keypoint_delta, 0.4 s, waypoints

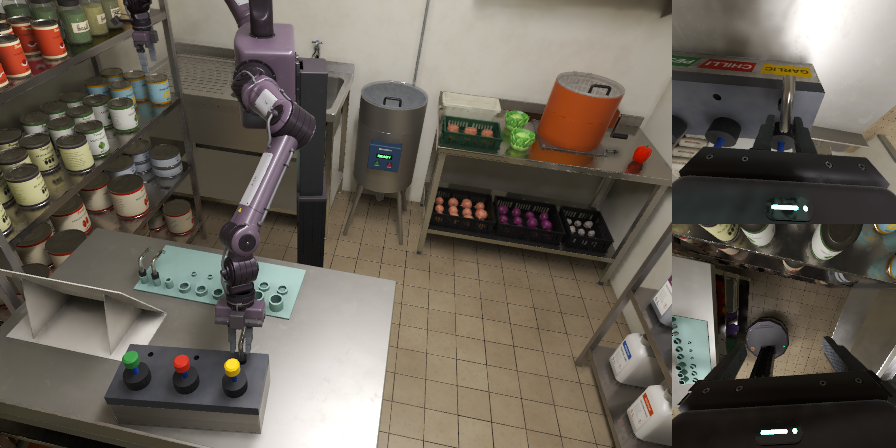R -655 605 1638, 0 100 0, -9 0 100, 110. L -180 923 645, -1 94 -35, 100 0 -5, 26. Base. Camera 1109, 4 63 78, 100 -6 0

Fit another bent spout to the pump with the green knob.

R500501500 L493465509500500499500500499 B500500500
